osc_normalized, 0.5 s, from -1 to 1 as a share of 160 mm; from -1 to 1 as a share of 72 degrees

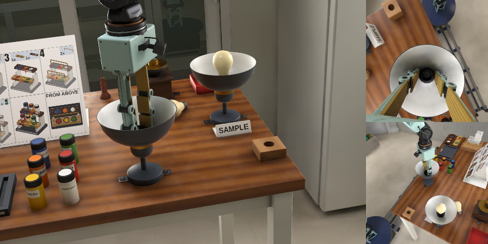R 591 -488 140, 0 0 -100, 58 82 0, 55. Camera 651 626 703, -13 -88 -45, -98 18 -7

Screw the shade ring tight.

[0.000, 0.003, 0.000, 0.000, 0.002, 0.002, 0.26]
